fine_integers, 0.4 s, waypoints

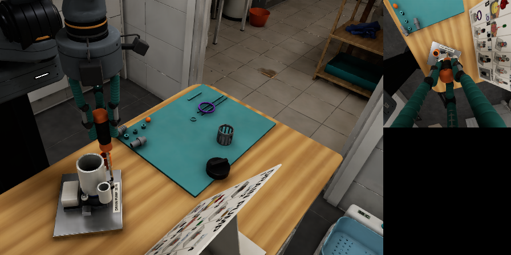R 454 80 240, 2 1 -100, 90 43 2, 31. Base. Camera 880 -180 672, -47 60 -65, 74 67 8
45395,7988,24042,16724,26439,304,3082,0,0,0

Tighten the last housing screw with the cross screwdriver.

45396,7987,24042,4184,31137,319,1833,3,-1,-1
